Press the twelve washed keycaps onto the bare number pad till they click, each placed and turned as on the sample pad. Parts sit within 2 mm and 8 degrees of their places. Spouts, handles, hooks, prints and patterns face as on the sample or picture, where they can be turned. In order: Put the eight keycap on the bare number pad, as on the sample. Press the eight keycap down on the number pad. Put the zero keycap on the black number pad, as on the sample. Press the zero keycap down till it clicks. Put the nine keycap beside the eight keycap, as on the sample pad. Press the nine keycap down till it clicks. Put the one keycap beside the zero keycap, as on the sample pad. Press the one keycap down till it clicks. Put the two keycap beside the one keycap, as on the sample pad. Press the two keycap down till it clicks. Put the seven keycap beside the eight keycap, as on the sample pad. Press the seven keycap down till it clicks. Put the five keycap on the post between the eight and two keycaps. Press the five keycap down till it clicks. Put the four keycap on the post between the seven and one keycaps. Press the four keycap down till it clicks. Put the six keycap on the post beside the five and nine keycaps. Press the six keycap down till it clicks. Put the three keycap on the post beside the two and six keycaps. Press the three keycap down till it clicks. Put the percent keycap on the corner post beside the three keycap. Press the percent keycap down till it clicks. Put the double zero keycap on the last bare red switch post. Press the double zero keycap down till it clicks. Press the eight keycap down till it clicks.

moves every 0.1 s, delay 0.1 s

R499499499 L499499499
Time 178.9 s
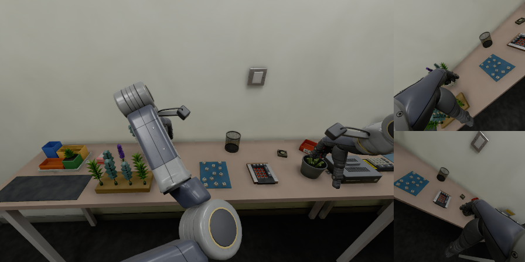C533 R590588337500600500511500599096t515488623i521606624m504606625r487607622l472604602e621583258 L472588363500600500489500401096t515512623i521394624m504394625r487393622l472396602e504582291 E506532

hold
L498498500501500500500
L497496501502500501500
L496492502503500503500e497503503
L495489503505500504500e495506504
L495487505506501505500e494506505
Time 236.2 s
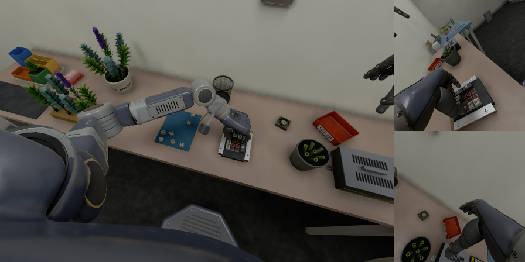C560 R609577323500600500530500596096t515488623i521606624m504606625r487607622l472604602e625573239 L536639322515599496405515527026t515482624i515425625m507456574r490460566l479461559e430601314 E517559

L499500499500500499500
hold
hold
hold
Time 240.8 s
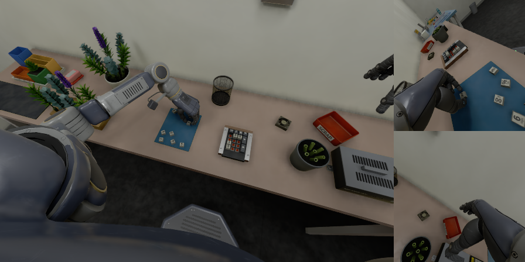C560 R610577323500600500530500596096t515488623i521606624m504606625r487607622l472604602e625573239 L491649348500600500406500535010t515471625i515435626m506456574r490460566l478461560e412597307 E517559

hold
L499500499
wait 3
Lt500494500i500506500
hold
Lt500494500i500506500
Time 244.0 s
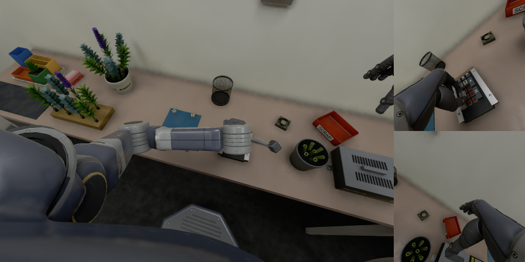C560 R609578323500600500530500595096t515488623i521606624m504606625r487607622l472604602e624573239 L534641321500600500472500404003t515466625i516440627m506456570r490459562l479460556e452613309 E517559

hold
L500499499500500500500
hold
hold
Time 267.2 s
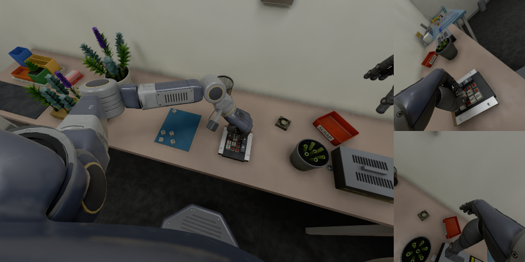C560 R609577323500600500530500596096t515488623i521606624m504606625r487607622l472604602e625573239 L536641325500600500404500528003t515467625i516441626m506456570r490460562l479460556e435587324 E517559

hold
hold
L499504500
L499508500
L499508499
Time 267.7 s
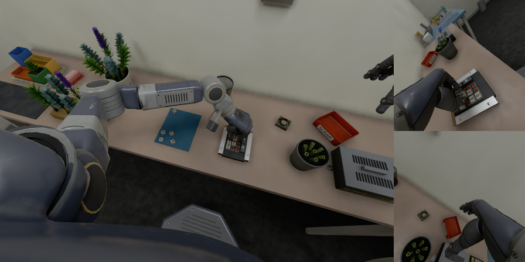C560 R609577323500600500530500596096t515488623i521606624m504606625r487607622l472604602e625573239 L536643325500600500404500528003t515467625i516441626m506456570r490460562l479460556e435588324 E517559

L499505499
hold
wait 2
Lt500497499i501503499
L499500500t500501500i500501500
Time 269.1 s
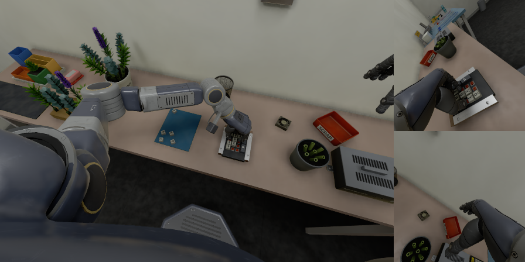C560 R609577323500600500530500596096t515488623i521606624m504606625r487607622l472604602e625573239 L536645326500600500404500528015t515474625i515433626m506456572r490460564l478460558e435589323 E517559

L499497499i500501500
L499492499t500496500i500503500
L499491499m500500498r500500498l501500499
Lt500496499i500504499m500500497l501499498
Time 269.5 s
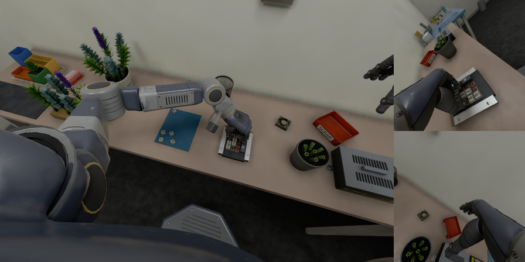C560 R609577323500600500530500596096t515488623i521606624m504606625r487607622l472604602e625573239 L536643325500600500404500528013t515472625i515432625m507457574r490460566l478461559e435589324 E517559

Lt500499500i500501500m500500501r500500501l500500501
Lt500502500
hold
L500497499500500499500t500511500i500491500
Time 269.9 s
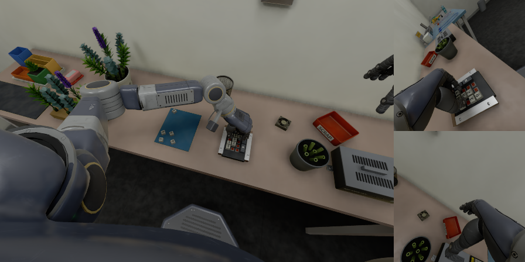C560 R609577323500600500530500596096t515488623i521606624m504606625r487607622l472604602e625573239 L536642325500600500404500528009t515469624i515435625m507457573r490460565l479461559e435588324 E517559

L502494499499500497500t500511500i500490500
L506493499498500494500
L510492499498500491500
L511493498498500491500e500509495
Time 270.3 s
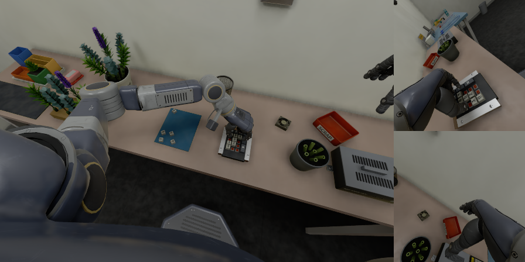C560 R609577323500600500530500596096t515488623i521606624m504606625r487607622l472604602e625573239 L538640325505600499404505528025t515481624i515426625m507457574r490460566l478461560e435589323 E517559

L508496498498500492500e500507496
L505499499498500495500
hold
hold
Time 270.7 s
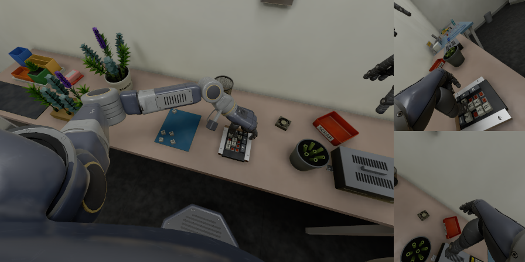C560 R609577323500600500530500596096t515488623i521606624m504606625r487607622l472604602e625573239 L542639325516599495405516527026t515482624i515425625m507457574r490460566l478461560e435593321 E517559

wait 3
L499503498
L500506497
L500508498
L499508499
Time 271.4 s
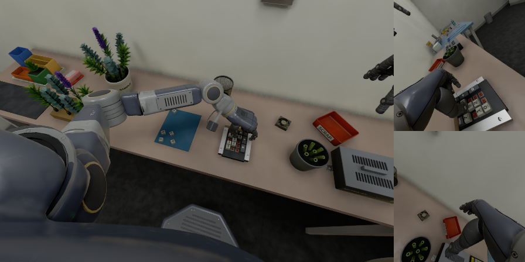C560 R609577323500600500530500596096t515488623i521606624m504606625r487607622l472604602e625573239 L542640324516599495405516527026t515482624i515425625m507457574r490460566l478461560e435594321 E517559

L499510499
L499511499
L499515499
L500519499
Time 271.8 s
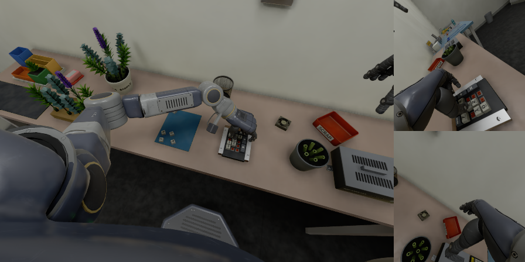C560 R610577323500600500530500596096t515488623i521606624m504606625r487607622l472604602e625573240 L543643325516599495405516527026t515481624i515425625m507457574r490460566l478461560e436595321 E517559

L500520498t500501501
L500521498t499502502
hold
L501521497
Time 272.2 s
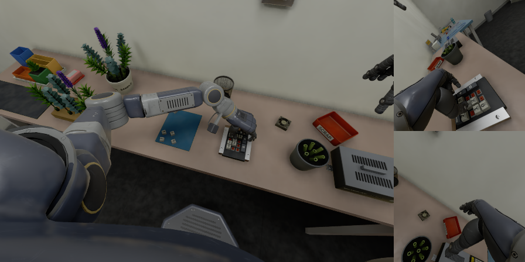C560 R610577323500600500530500596096t515488623i521606624m504606625r487607622l472604602e626573241 L543643326515599496405515527024t516479623i515425625m507457574r490460566l478461560e437595321 E517559

Lt498504503
Lt498505503
L501519497t499501502i500503500
L500507497t499492501i500511500
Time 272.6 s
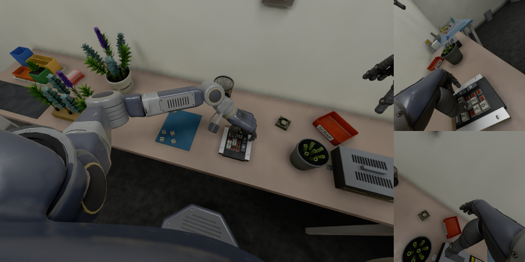C560 R610577323500600500530500596096t515488623i521606624m504606625r487607622l472604602e626573241 L543643326514599496405514527024t516479624i515425625m507457574r490460566l478461560e437595322 E517559

L499493498499500497500t499499500i500503500m500500499r500500499l501500499e494499499
L496486501499494497500t500496499i500503499m500500497r500500497l501500498
L489484504500488498500t500495499i500503500l501500497
L479487507501480499500i500504500m500500497r500500497
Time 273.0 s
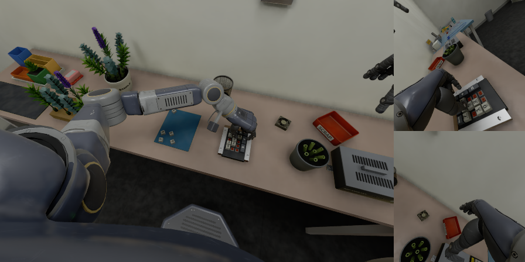C560 R609578323500600500530501596096t515488623i521606624m504606625r487607622l472604602e624573239 L541640325514599496404515524018t515477624i515430625m507456573r490460565l479461559e434593321 E517559

L473490511501473500500t500499501i500500501m500500502r500500502l500500502
L472494513500471501500t500501500i499500500
L474496514499471502500t500498500i500503500m500500501r500500501l500500501
L474498514499471502500m499500501r500500501l500500501
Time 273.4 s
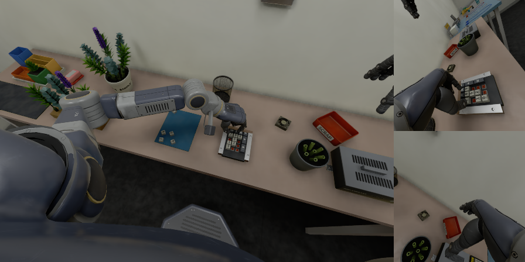C560 R610577323500600500530500595096t515488623i521606624m504606625r487607622l472604602e625573239 L532636330514599502402514488014t515473624i515432625m507457573r491460565l479461559e422592317 E517559

L474498515499470502500t500497499r499500500l500500499
L474499514499470502500t500499500i500501500r500500501l500500501
L473499514499471502500t500498499i500503499r500500499l500500499e496515486
L473500514499471502500t500498500m500500498r500499498l500500498e499514488
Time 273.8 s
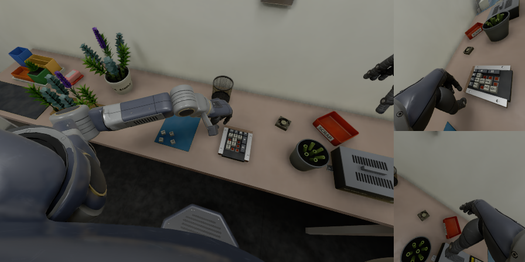C560 R609577323500600500530500596096t515488623i521606624m504606625r487607622l472604602e625573239 L522635336510599505414512451009t515470624i515436625m506457573r490460566l479461559e416599309 E517559

L473501515499470502500t500501500i500501500m500500501r499500500l501500500e503514490
L473501515499470502500t500499500i500501500m500500499r500500499l500500499e505513492
L473501515499471502500i500501500m500500498r500500499e507511494
L474501514498471501500r500499498l500499498e508509496
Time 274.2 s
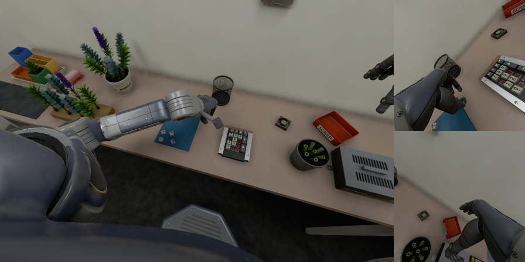C560 R610577323500600500530500596096t515488623i521606624m504606625r487607622l472604602e625573239 L508635344505600507448509415008t515470624i516437625m506457573r490460565l479461558e416604304 E517559

L474502514498471501500t500502501i500498501m500500502r500500502l500500502e510508499
L473503515498471501500i499497501m500500502r500500502l500500502e511507500
L473504514498471501500m500500502e511506501
L473504514498471501500m500499501r500500501e511505502
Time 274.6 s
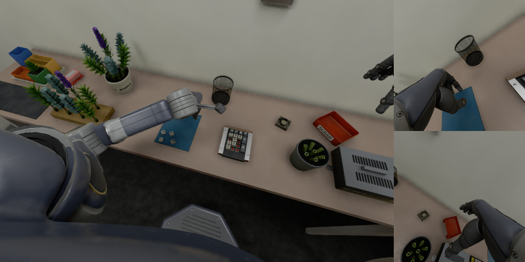C560 R610577323500600500530500596096t515488623i521606624m504606625r487607622l472604602e625573239 L498636350502600506484506401008t515470624i516437625m506457572r490460565l478461558e420608302 E517559

L474504515498471500500l501500500e512504503
L473505515499471500500e511503504
L473506514499471500500e511503504
L473508514498471500500e511502504
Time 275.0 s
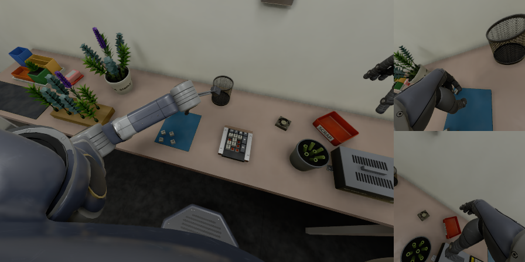C560 R610577323500600500530500596096t515488623i521606624m504606625r487607622l472604602e625573239 L485638357500600503534503406010t515471625i515435626m506456574r490460566l479461559e424611303 E517559

L474510514498472499500e510501504
L480512511499479499500
L487512506500487500500
L494507502500494501500
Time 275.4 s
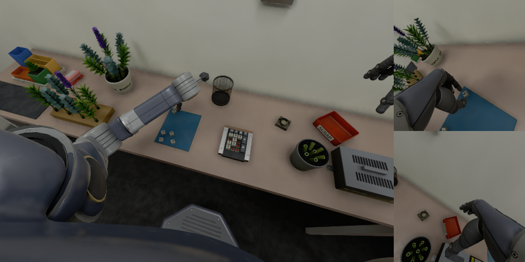C560 R609577323500600500530500596096t515488623i521606624m504606625r487607622l472604602e625573239 L474643363501600500568499427010t515471625i515435626m506456574r490460566l479461559e428612303 E517559

L498502500500498500500
hold
hold
hold
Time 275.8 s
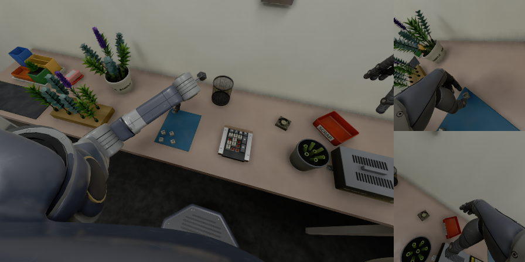C560 R609577323500600500530500596096t515488623i521606624m504606625r487607622l472604602e625573239 L473645364500600500572500431010t515471625i515435626m506456574r490460566l479461559e428612303 E517559

L500501500
L500504501
L500506500500499500500
L500507499
L500507499
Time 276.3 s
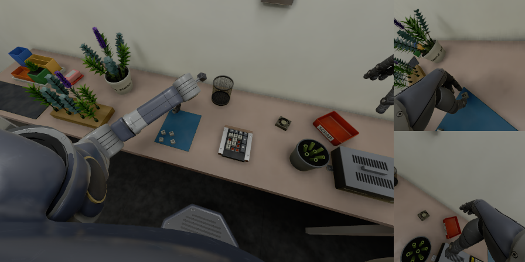C560 R609577323500600500530500596096t515488623i521606624m504606625r487607622l472604602e625573239 L473646364500600500573500431010t515471625i515435626m506456574r490460566l479461559e429613303 E517559

L499505499
hold
hold
hold
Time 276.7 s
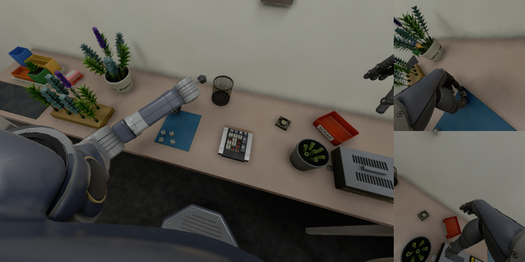C560 R609577323500600500530500596096t515488623i521606624m504606625r487607622l472604602e625573239 L473649364500600500573500431010t515471625i515435626m506456574r490460566l479461559e429613302 E517559

Lt500494500i501506500
hold
Li501507500
Lt500497500i500505500
Lt500496498i500505498m500500499r500500499
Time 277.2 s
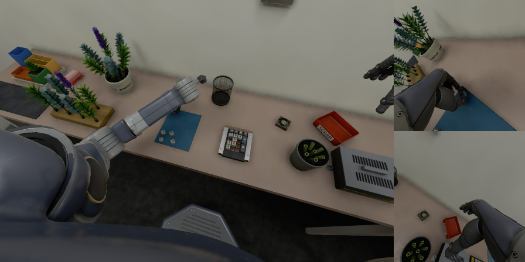C560 R609577323500600500530500596096t515488623i521606624m504606625r487607622l472604602e625573239 L473648364500600500573500431004t515467625i516440626m506456574r490460566l479461559e429613302 E517559

Lm500500497r500500497l500500498
L502496498500503500500
L505487495501508500500t500496499m500500497r500500497l500500498
L511481492501516501500r500499498l500499498
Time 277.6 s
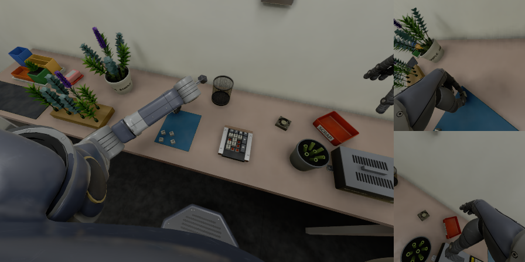C560 R609577323500600500530500596096t515488623i521606624m504606625r487607622l472604602e625573239 L474647364500600500570500429004t515467624i516441625m506456572r490460563l479461558e429613302 E517559

L517482488501523501500e489494501
L521486485502528501500e487495499
L521490484502529500500e486497496
L521493484501529500500e487497495
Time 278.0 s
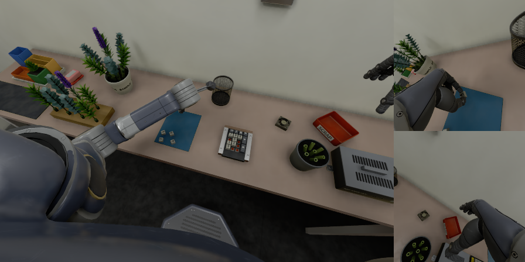C560 R609577323500600500530500596096t515488623i521606624m504606625r487607622l472604602e625573239 L482640359499600503540503409004t515467624i516441625m506456570r490459562l478460556e425611302 E517559

L521494485501530500500e487495495
L521495485502530500500e487495496
L521496484502529500500e487494497
L522496484502529499500e487492498
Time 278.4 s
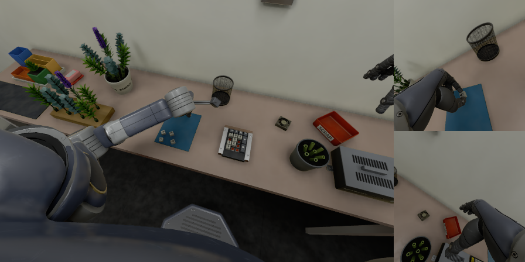C560 R610577323500600500530500596096t515488623i521606624m504606625r487607622l472604602e625573239 L492638352500600505496505400004t515467624i516441625m506456570r490459562l478460556e419610300 E517559

L522496485501529499500
L521498485501529499500
L521498485501529498500
L520498485502529498500e489485506
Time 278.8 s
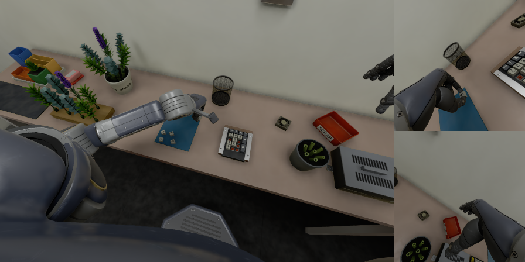C560 R610577323500600500530500596096t515488623i521606624m504606625r487607622l472604602e625573239 L502637346503600507453507412004t515467624i516441625m506456570r490459562l478460556e413606300 E517559

L520499485502530498500
L521500485501530498500
L521500485501529498500
L521500486501529498500
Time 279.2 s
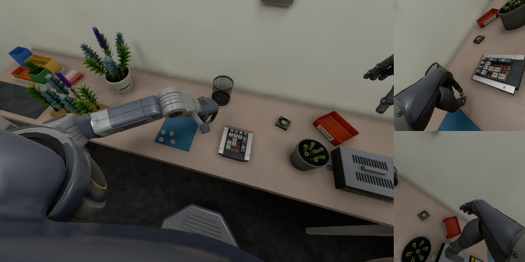C560 R610577323500600500530500596096t515488623i521606624m504606625r487607622l472604602e625573239 L512637339508599506420510441004t515467624i516441625m506456570r490459562l478460556e410599304 E517559

L521501486500529498500
L521501486500529498500
L521502485501530498500
L522503485500530498500
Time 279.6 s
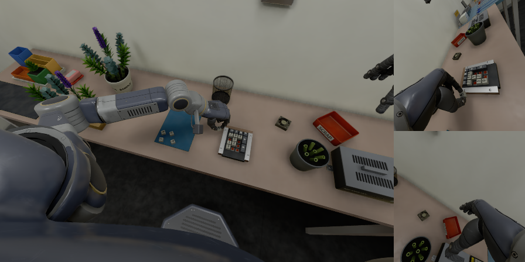C560 R610577323500600500530500596096t515488623i521606624m504606625r487607622l472604602e625573239 L520637334512599503404512476004t515467624i516441625m506456570r490459562l478460556e412590312 E517559

L522504485500529498500
L518505487500525498500
L513506490500519498500
L507505494500511499500
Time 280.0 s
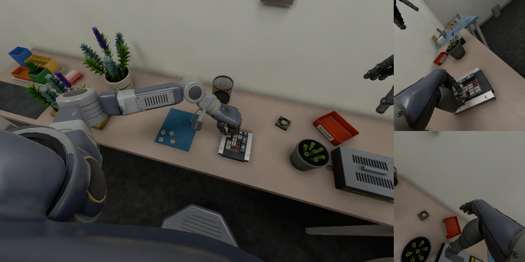C560 R609577323500600500530500596096t515488623i521606624m504606625r487607622l472604602e625573239 L530639328515599497403515521004t515467624i516441625m506456570r490459562l478460556e422590318 E517559

hold
L499500498500501500500
hold
L499499499
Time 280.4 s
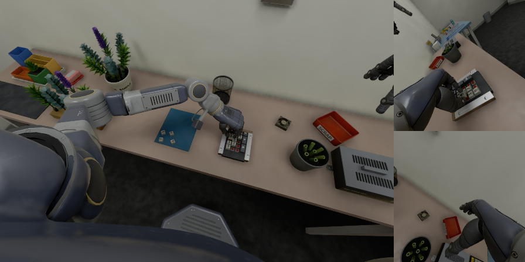C560 R609577323500600500530500596096t515488623i521606624m504606625r487607622l472604602e625573239 L532641326515599496405516528004t515467624i516441625m506456570r490459562l478460556e425592319 E517559

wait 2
L498504500500499500500
L497509500500498500500t501496499i500503499m500500499
L498509500e499502498
L499506500
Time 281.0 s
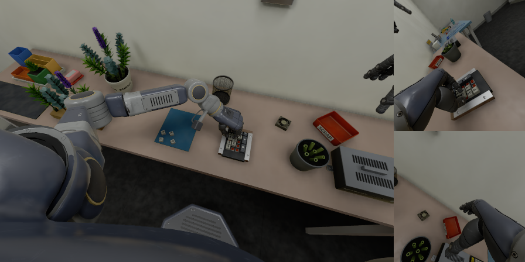C560 R609577323500600500530500596096t515488623i521606624m504606625r487607622l472604602e625573239 L531642327515599496405516526004t515467624i516441625m506456570r490459562l478460556e425593318 E517559

hold
hold
hold
Lt500498500i500501500
Lt499500500i500499500
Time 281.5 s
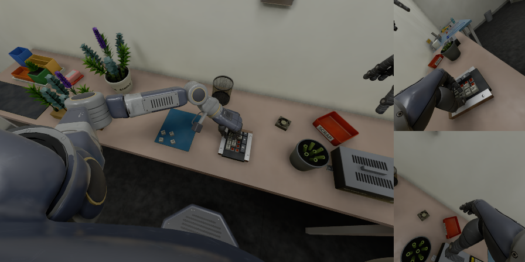C560 R609578323500600500530500596096t515488623i521606624m504606625r487607622l472604602e625573239 L531644327515599496405516526004t515467624i516441625m506456570r490459562l478460556e425593318 E517559

Lt500502500i500498500
Lt500503500i500497500
Lt500504500i499496500
Lt500508500i499491500m500500501r500500501l500500501
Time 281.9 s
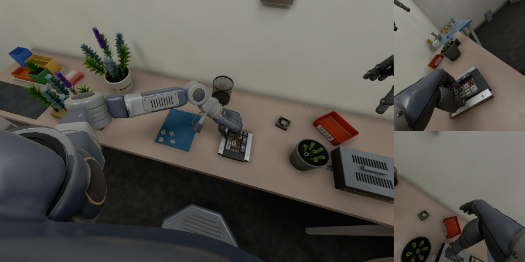C560 R609578323500600500530500596096t515488623i521606624m504606625r487607622l472604602e625573239 L531644327515599496405516526006t515469624i516440625m506456570r490459562l478460556e425593318 E517559

Lt500512500i499483500m500500502r500500502l500500502
Li499482500r500501503l500501503
Li500486499m500500502r500500502
Li500497500m500501503r500500502
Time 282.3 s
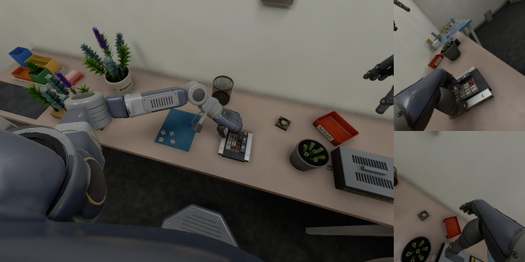C560 R609578323500600500530500596096t515488623i521606624m504606625r487607622l472604602e625573239 L531644327515599496405515526025t515480624i515424625m506456571r490459564l478460558e425593318 E517559

Li500504500r500500501
Ll501500501
L499497499i500504500
L501492499
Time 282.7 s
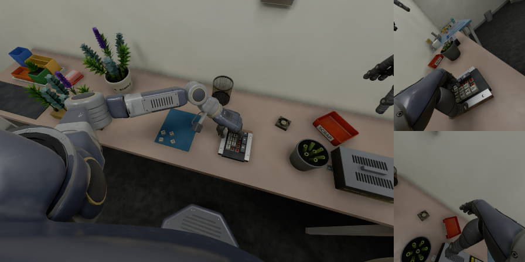C560 R609578323500600500530500596096t515488623i521606624m504606625r487607622l472604602e625573239 L531644327515599496405515526027t515482624i515423625m506457574r490459566l478461559e425593318 E517559

L506488498
L513487497500501499500
L515490497
L512495498500501499500
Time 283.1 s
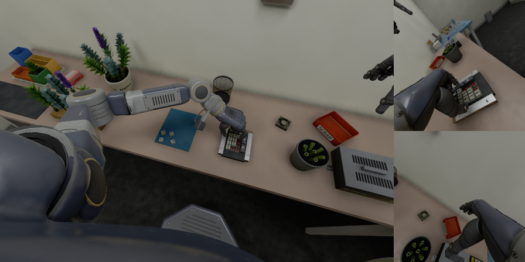C560 R609577323500600500530500596096t515488623i521606624m504606625r487607622l472604602e625573239 L534640326515599496405516527026t515482624i515425625m506457574r490460566l479461560e427591320 E517559

L507499499
hold
hold
L499499499
